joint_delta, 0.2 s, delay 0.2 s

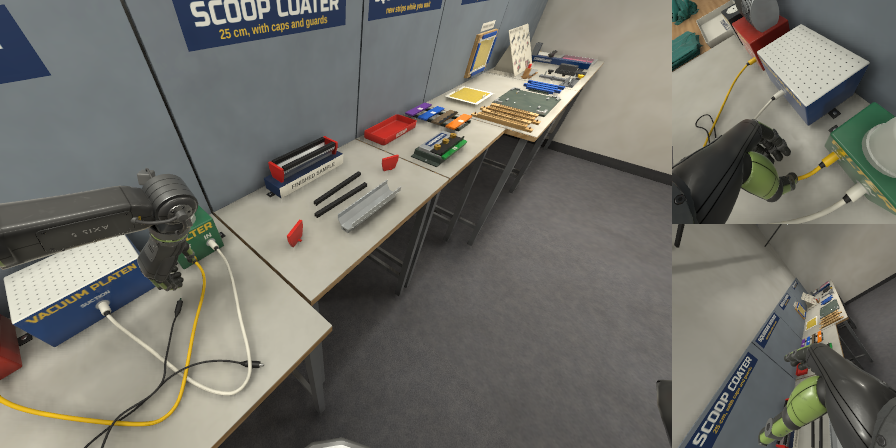R joints 111 52 -55 116 -128 92 -42, 498 -209 1430, 80 56 -19, 57 -82 -3, 96, tips 15 -12 123, 21 106 124, 4 106 125, -13 107 122, -28 104 102. L joints 95 43 -108 95 -103 93 0, 516 284 921, 38 -12 -92, 48 -83 30, 25, tips 15 -27 124, 21 -67 125, 4 -67 125, -13 -67 122, -28 -69 110. Torso joints 430. Base. Camera 105 -11 1403, 71 -9 -69, -13 -99 0

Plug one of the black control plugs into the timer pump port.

R500499500498500500499500 L544524497626516574476501t500500500i500500500m500500500r500500500l500500500 B500500500
